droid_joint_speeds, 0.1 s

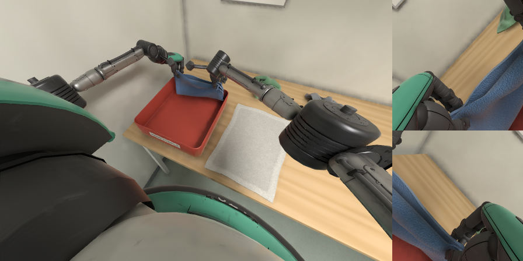R joints 76 -17 -84 40 32 -55 56, 615 191 940, 17 0 -99, 95 25 16, 7, tips 16 30 125, 22 52 126, 4 52 126, -13 48 122, -28 49 109. L joints 46 60 -44 79 71 -42 -7, 612 387 941, 18 -1 -98, -95 27 -18, 6, tips 17 -32 125, 20 -53 126, 4 -52 126, -13 -48 122, -27 -49 109. Torso joints 316. Base. Head 26 54. Camera 90 32 1359, 48 25 -84, 43 -90 -2

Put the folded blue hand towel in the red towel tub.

[-0.19, 0.04, -0.10, 0.08, -0.19, 0.05, 0.20, 1.00, 0.000, 0.000, 0.000, 0.000, 0.000, 0.000, 0.000, 0.000, 0.000, 0.000, 0.000, 0.000, 0.000, 0.000, 0.000, -0.24, 0.04, -0.01, 0.04, -0.02, 0.24, 0.01, 1.00, 0.000, 0.000, 0.000, 0.000, 0.000, 0.000, 0.000, 0.000, 0.000, 0.000, 0.000, 0.000, 0.000, 0.000, 0.000, 0.000, 0.000, 0.000, 0.00, 0.00, 0.00]
